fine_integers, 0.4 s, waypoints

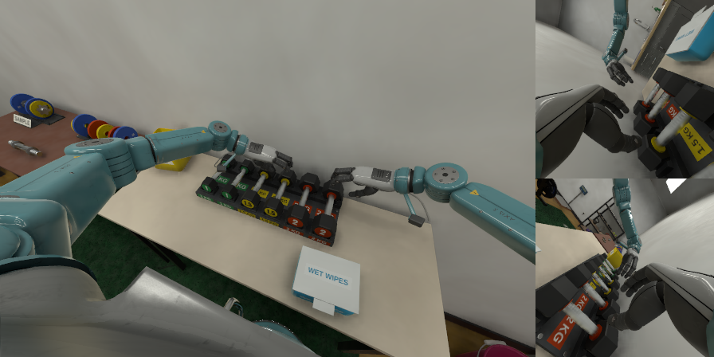R 538 -37 168, 22 41 -89, -2 91 41, 49, tips 15 15 125, 21 79 125, 4 79 126. L 556 174 147, 35 -43 -83, 2 89 -45, 49, tips 15 -15 124, 21 -79 125, 4 -79 125. Base. Head 23 49. Camera 121 30 621, 61 26 -75, 39 -92 0
53836,-3733,16815,333,28549,6210,4901,1537,1494,12480,2091,7888,12525,388,7904,12562,55619,17364,14701,-941,27074,-6543,4898,1542,-1503,12421,2104,-7896,12515,364,-7907,12488,0,0,0,4003,8515

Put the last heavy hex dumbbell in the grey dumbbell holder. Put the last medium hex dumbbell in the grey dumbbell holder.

53800,-3708,16975,302,28566,6242,5809,1544,1050,12474,2087,8280,12519,392,8290,12553,53658,17334,16593,-939,27068,-6577,5825,1551,-989,12415,2101,-8364,12566,368,-8298,12544,-5,3,0,3997,8515
